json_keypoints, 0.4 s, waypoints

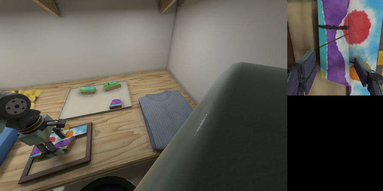R 593 54 43, 0 0 -100, 85 -52 0, 65. Base. Camera 212 -61 489, 49 -53 -69, -73 -68 0
{"arm": {"points": [593.8, 53.8, 162.5, 557.2, 76.1, 42.7, 629.5, 31.8, 42.3]}, "base": [0.0, 0.0, 0.000]}

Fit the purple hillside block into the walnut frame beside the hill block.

{"arm": {"points": [593.6, 53.8, 167.5, 552.9, 79.0, 47.6, 633.5, 28.8, 47.4]}, "base": [0.0, 0.1, 0.000]}
